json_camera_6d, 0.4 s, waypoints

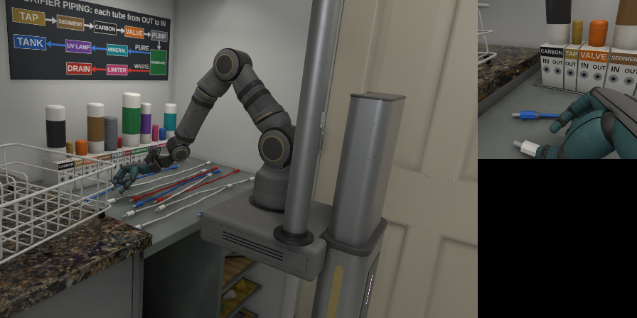R -364 89 1124, -43 80 -41, -85 -21 49, 11, tips 13 22 105, 13 55 105, 5 37 63. Base. Camera 447, 9 -96 -26
{"arm": {"position": [-0.364, 0.089, 1.124], "rotation": [-0.306, -0.558, -0.771, -0.848, -0.209, 0.487], "gripper": 0.011, "thumb": [0.013, 0.022, 0.105], "index": [0.013, 0.055, 0.105], "middle": [0.005, 0.037, 0.063]}, "base": [0.000, 0.000, 0.000]}

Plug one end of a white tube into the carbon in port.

{"arm": {"position": [-0.376, 0.122, 1.115], "rotation": [-0.302, -0.562, -0.770, -0.847, -0.213, 0.488], "gripper": 0.012, "thumb": [0.013, 0.022, 0.105], "index": [0.013, 0.056, 0.105], "middle": [0.005, 0.037, 0.062]}, "base": [0.000, 0.000, 0.000]}
